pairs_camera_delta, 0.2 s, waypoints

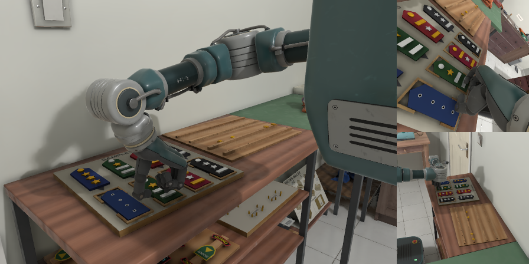R -81 129 587, -9 97 22, 72 -9 69, 17, tips 17 25 105, 17 71 106, 6 43 72, -10 41 64, -21 39 58. Base. Camera 1175, -1 -95 -30

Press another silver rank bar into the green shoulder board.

position x=+2 y=-7 z=-2 rotation rx=-0.4 ry=-0.2 rz=+0.3 grip=-1 thumb thumb_x=+0 thumb_y=-2 thumb_z=+1 index index_x=+0 index_y=+1 index_z=+1 middle middle_x=+0 middle_y=+0 middle_z=+2 ring ring_x=+0 ring_y=+0 ring_z=+2 little little_x=+0 little_y=+0 little_z=+1
